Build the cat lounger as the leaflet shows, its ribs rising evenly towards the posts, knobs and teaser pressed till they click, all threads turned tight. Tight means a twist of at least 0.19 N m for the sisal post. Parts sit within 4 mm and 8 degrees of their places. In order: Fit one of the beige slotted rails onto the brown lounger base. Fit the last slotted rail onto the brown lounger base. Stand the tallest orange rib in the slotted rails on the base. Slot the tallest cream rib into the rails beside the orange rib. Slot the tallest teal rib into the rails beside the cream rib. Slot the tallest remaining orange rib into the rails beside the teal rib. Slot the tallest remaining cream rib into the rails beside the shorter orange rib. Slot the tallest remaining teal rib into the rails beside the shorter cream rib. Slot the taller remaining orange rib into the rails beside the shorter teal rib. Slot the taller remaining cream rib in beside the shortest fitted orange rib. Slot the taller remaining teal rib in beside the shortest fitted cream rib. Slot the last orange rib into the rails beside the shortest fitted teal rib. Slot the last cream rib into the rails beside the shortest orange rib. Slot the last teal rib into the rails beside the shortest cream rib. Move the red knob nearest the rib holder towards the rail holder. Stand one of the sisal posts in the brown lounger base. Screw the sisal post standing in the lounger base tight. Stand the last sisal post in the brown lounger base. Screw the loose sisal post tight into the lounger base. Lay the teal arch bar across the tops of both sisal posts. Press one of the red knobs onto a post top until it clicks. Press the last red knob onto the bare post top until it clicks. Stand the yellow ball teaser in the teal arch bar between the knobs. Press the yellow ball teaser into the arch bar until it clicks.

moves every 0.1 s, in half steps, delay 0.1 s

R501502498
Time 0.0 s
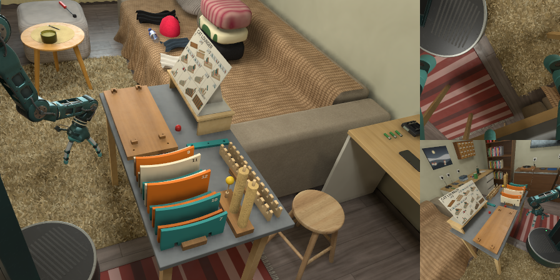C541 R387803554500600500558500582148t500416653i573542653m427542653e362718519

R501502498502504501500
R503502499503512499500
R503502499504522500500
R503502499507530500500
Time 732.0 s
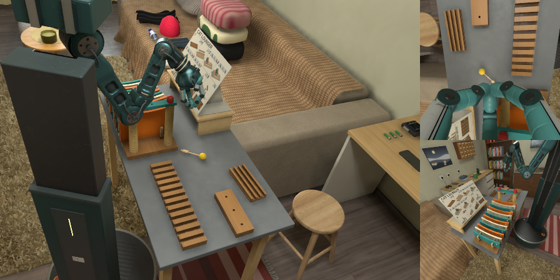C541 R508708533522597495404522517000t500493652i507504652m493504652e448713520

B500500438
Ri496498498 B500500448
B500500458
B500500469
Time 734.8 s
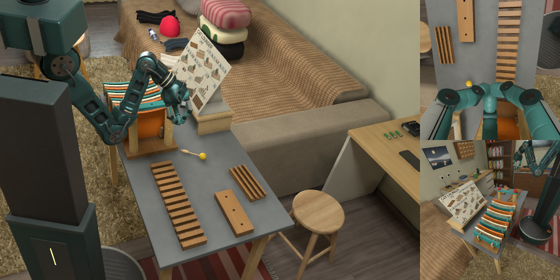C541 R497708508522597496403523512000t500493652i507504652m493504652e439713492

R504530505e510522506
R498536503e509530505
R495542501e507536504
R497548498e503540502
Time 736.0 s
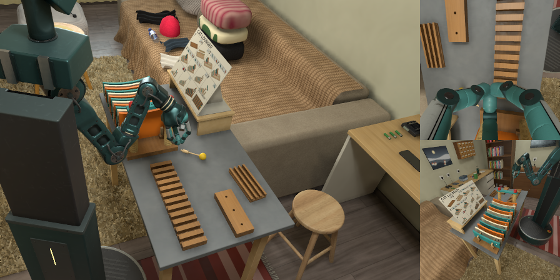C541 R497733508522597496403522512000t500492652i507504652m493504652e438736491

R502548501e509540505
R499548502e507542504
R499546502e507540504
R500544500e509538505
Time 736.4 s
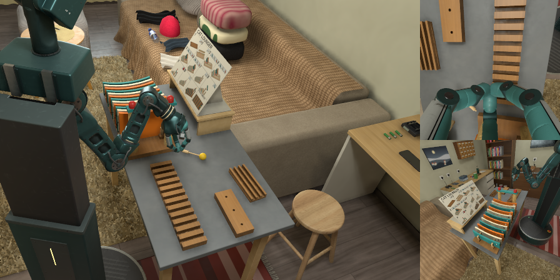C541 R497743508522597496403522512000t500492652i507504652m493504652e438745491

R500546500e507540504
R500546500e507540504
R500544500e509538505
R500544500e509540505
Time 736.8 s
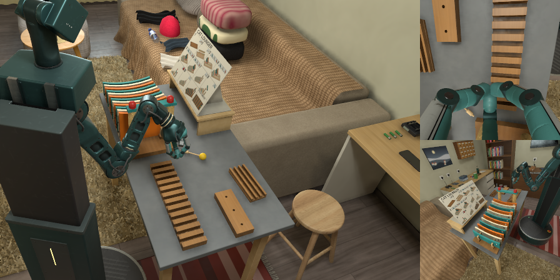C541 R498752508522597496403522512000t500492652i507504652m493504652e438754491

R500548500e507540504
R500546500e509540505
R500544500e509540505
R500544500m505497498e509538505
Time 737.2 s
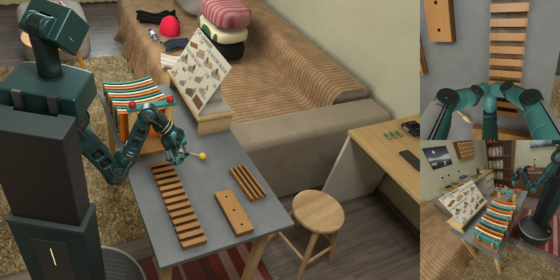C541 R497761508522597496403522512000t500492652i507504652m493504652e438763491

R500544500e509538505
R500546500e507540504
R500546500e509540505
R500546500e509540505
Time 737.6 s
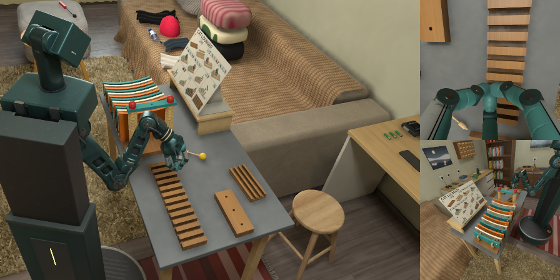C541 R497769508522597496403522512000t500492652i507504652m493504652e438772491

R500546500e507540504
R500544500e507538504
R500542500e509538505
R500536500e515536511
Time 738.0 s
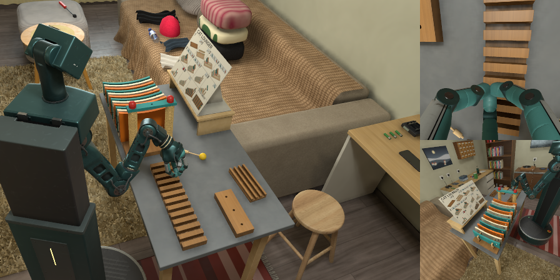C541 R497778508522597496403522512000t500492652i507504652m493504652e438781491

R500528500e516528512
R500518500e513516510
R500510500
hold
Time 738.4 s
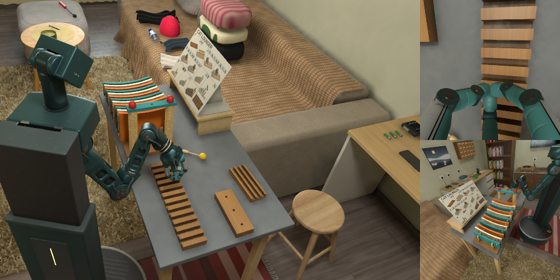C541 R498783508522597496403522512000t500492652i507504652m493504652e439788492

hold
R508504510502498504500t500501499i498499498m502499498
R516504524505496507500t500490501i508504501m493504501
R530504541507492511500t500482500i520511501m481511501
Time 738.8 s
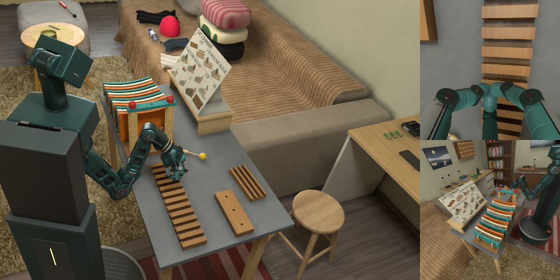C541 R498783510520598497403521511001t500492652i508504652m493504652e440787492

R541506557511488513500t500473501i523513501m478513501
R550506573515486518500t500481500m483510500
R554508585519486523500
R557508589521486524500i503502500
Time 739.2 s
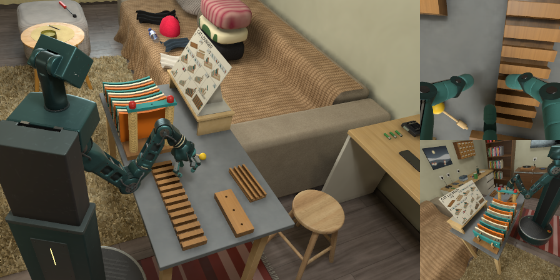C541 R507784523509599507400508504051t500465653i529517653m472516653e448782496

R556508591520486521500m499500500
R553512591518488520500t500501500i500500499
R551520590518488517500
R551528590517488515500i499500500
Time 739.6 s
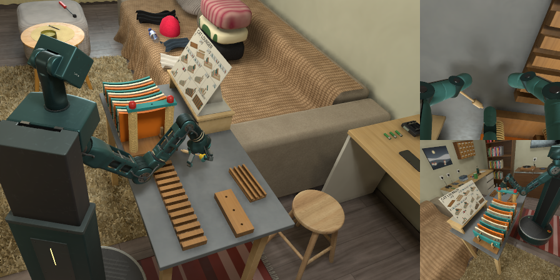C541 R517786541491598519400492495054t500465652i531518653m470517653e460773502

R550532589513488513500t500501500
R543534585513490510500
R537534575513490510500
R525528556510494506500
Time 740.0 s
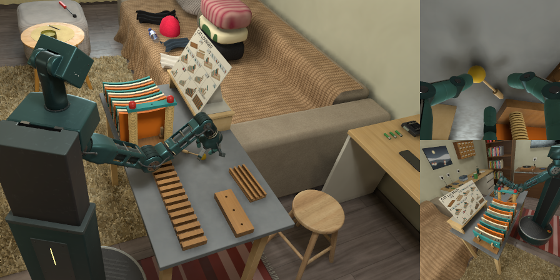C541 R526792559480594526403483486053t500466652i530517653m470517653e469762508

R515522537508496502500
R508514518
hold
R502502501
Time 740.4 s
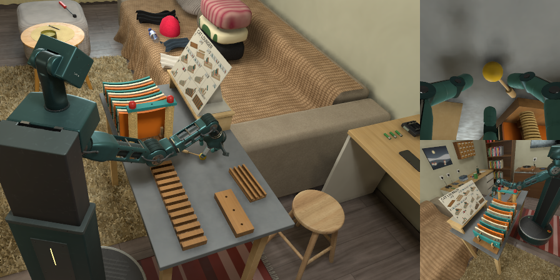C541 R529795566476593529404481482052t500466652i530517653m470517653e472755511

hold
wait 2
R501502503
R500502504
hold
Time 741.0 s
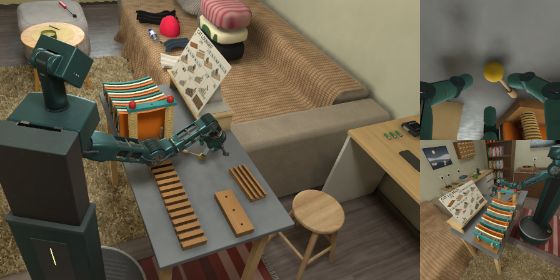C541 R529795566477593530403481482052t500466652i530517653m470517653e472755511

hold
hold
R498512499
R496522495500498500500
